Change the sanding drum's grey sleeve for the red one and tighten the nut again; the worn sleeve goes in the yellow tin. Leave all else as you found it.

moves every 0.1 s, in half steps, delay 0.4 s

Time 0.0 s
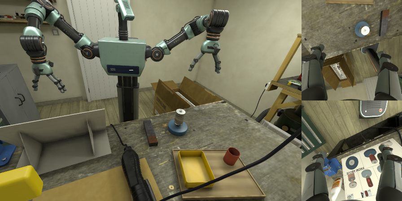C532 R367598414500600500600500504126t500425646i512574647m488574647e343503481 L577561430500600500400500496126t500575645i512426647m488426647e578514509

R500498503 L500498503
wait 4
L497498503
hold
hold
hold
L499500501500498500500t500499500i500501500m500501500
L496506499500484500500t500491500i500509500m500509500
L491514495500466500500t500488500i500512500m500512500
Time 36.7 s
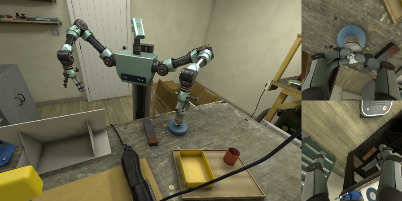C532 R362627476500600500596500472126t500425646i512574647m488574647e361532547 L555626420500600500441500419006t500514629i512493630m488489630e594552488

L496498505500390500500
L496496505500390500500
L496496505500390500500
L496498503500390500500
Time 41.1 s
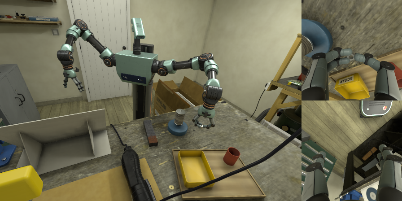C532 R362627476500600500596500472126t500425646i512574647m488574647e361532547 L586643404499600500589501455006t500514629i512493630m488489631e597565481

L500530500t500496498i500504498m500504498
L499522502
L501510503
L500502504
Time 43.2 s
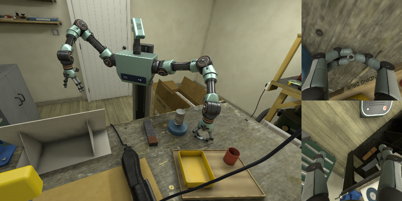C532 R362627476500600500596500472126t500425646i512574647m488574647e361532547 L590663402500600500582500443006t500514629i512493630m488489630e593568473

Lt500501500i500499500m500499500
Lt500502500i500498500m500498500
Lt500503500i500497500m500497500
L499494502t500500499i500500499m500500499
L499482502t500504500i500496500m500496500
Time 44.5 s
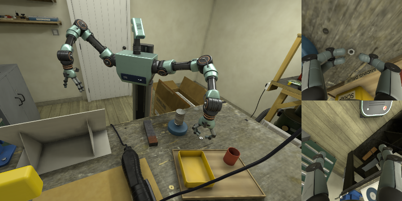C532 R362627476500600500596500472126t500425646i512574647m488574647e361532547 L590657402499600500583500444030t500525629i512477630m488477631e594567476

hold
Lt500501501i500499501
Lt500505506i500494506m500494506
Lt500518514i500480514m500480514
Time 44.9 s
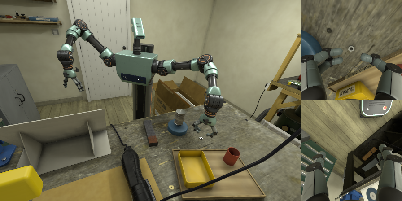C532 R362627476500600500596500472126t500425646i512574647m488574647e361532547 L590652402500600500583500444039t500528629i512472630m488473631e595566477

Lt500531516i500465516m500465516
Lt500537510i500463509m500462509
Lm500475502
Lt500515498i500489499m500488499
Li500496500
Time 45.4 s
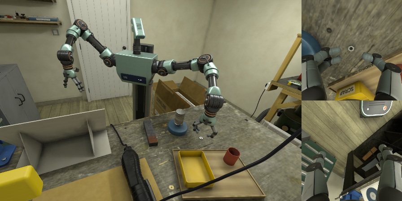C532 R362627476500600500596500472126t500425646i512574647m488574647e361532547 L590652402500600500583500444054t500536636i512464637m488464638e595566477

Lt500503499m500499500
L500494504t500496500i500505500m500504500
L506480507500506500500t500487500i500512500m500512500
L512462512500514500500i500511500m500512500
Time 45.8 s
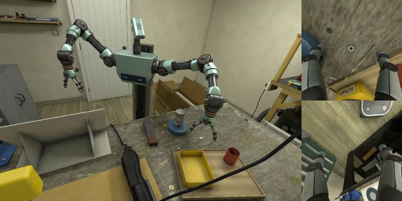C532 R362627476500600500596500472126t500425646i512574647m488574647e361532547 L590652402500600500583500444126t500572646i512427646m488427647e595566477

L523442517502522501500t500490499i500511499m500511499
L527428522502528501500t500494500i500511500m500511500
L519420525502530501500t500495500i500511500m500511500
L505422527502532501500t500495500i500512500m500512500
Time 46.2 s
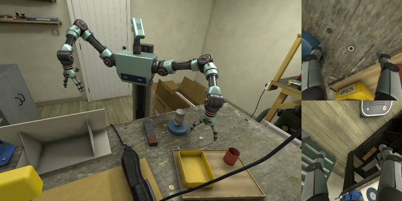C532 R362627476500600500596500472126t500425646i512574647m488574647e361532547 L591651402500600500582500443120t500569646i512432647m488431647e595567478

L479428530503532499500t500494500i500511500m500511500
L451436534503532499500t500493500i500505500m500505500
L421448536500532500500t500492500i500504500m500504500
L403456536498530499500i500501500m500501500
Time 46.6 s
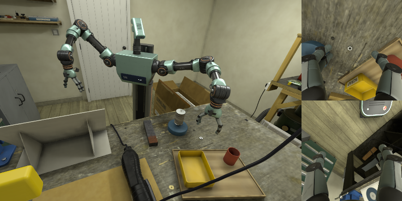C532 R362627476500600500596500472126t500425646i512574647m488574647e361532547 L595640405499600500572501431097t500559646i512445647m488444647e600570484

L392466535498528499500t500499500i500504500m500504500
L392472533500524500500t500499500i500501500m500501500
L400478530499520502500t500496500
L412482527499518502500t500495500i500504500m500504500
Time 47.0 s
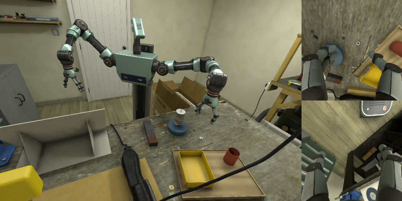C532 R362627476500600500596500472126t500425646i512574647m488574647e361532547 L586625411499600501552501415078t500550646i512455647m488455647e602570489

L435488520499514502500t500498500i500499500m500499500
L456490512499510502500t500499500i500499500m500499500
L477494507
hold
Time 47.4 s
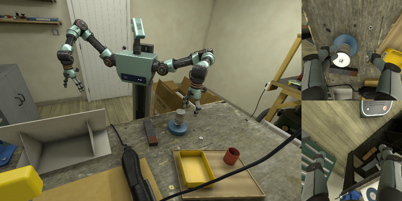C532 R362627476500600500596500472126t500425646i512574647m488574647e361532547 L565619418501600500536500407073t500547646i512457647m488457647e597556490

L499500502
hold
hold
hold
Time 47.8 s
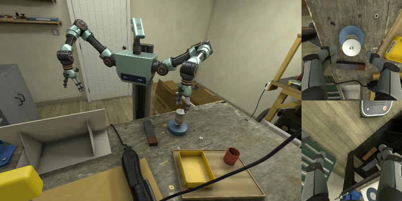C532 R362627476500600500596500472126t500425646i512574647m488574647e361532547 L555617421501600500529499404070t500544646i512457647m488457647e591546491

L499510502t500498500i500502500m500502500
L501520503t500494500i500505500m500505500
L501528503t500499500i500501500m500501500
L501528503t500497500i500503500m500503500
L501528503t500490500i500511500m500511500
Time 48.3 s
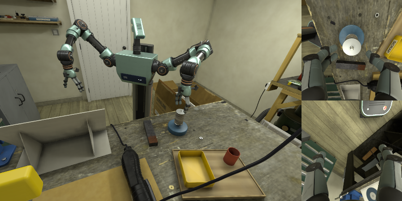C532 R362627476500600500596500472126t500425646i512574647m488574647e361532547 L555617420500600500529500404070t500544646i512457647m488457647e591546491

L501524503t500497500i500502500m500502500
L499514502t500492499i500506499m500506499
Lt500500499i500501500m500505500
Lt500494499i500505499m500505499
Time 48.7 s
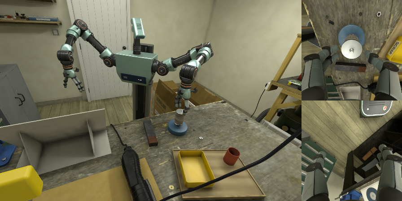C532 R362627476500600500596500472126t500425646i512574647m488574647e361532547 L555622420500600500529500404064t500541646i512460647m488460647e593550489

L500498504t500489498i500509499m500507499
Lt500483497i500512498m500510498
Lm500510498
Lt500483496i500513498m500511498
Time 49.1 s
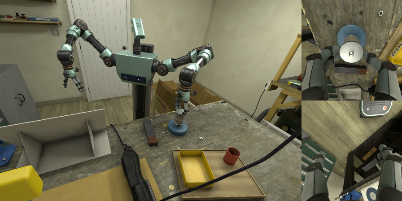C532 R362627476500600500596500472126t500425646i512574647m488574647e361532547 L555626420500600500529500404052t500535645i512465647m488467646e594552488

hold
L500496504
L501486503
L501474503
L501462503
L502460501500502500500
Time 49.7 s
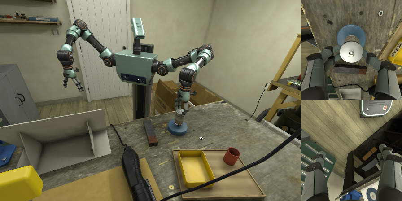C532 R362627476500600500596500472126t500425646i512574647m488574647e361532547 L555626420500600500529499404049t500534645i512467647m488468646e594552488

L512462494500508500500
L524470487500512500500
L540480477500520500500
L552494469502528501500
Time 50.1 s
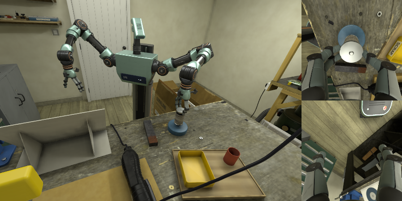C532 R362627476500600500596500472126t500425646i512574647m488574647e361532547 L555622420500600500529500404049t500534645i512467647m488468646e593550489

L561510465500534500500
L566524463500536500500
L565544467500536500500
L563560470500536500500
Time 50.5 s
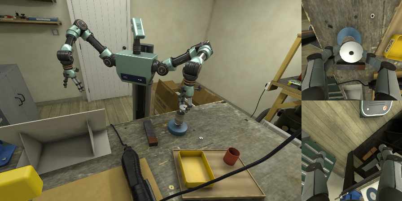C532 R362627476500600500596500472126t500425646i512574647m488574647e361532547 L559616417500600500520500402049t500534645i512467647m488468646e591548490

L558572476498532499500
L552578478498528499500
L546580482498526499500
L540578486498524499500
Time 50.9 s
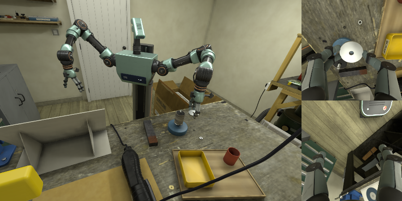C532 R362627476500600500596500472126t500425646i512574647m488574647e361532547 L572621409499600501496501400049t500534645i512467647m488468646e593553486

L532572489498520499500
L524564491499514497500
L513550495499508497500
L506538501498504499500
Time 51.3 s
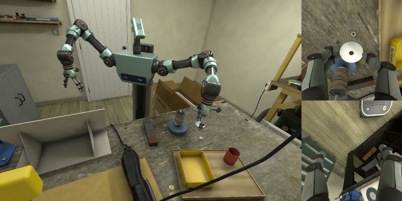C532 R362627476500600500596500472126t500425646i512574647m488574647e361532547 L582636405499600500477500403049t500534645i512467647m488468646e595562481

L501526503
L500520504
hold
L498500504
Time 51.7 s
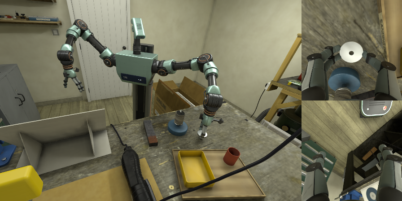C532 R362627476500600500596500472126t500425646i512574647m488574647e361532547 L589652402500600500464500407049t500533645i512467647m488468646e594565476

hold
hold
hold
hold
